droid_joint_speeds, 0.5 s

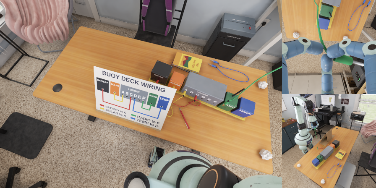R joints 20 0 90 3 78 2, 409 -140 564, 11 -3 -99, 91 -39 12, 7, tips 0 -18 133, 8 1 127, -8 1 127. Torso joints 308. Base. Head 17 66. Camera 26 227 817, 38 12 -92, 30 -96 0

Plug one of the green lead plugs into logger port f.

[0.59, 0.11, -0.06, 0.06, 0.16, -0.27, 0.96, 0.000, 0.000, 0.000, 0.000, 0.000, 0.000, 0.000, 0.000, 0.000, 0.000, 0.000, 0.000, 0.000, 0.00, 0.00]
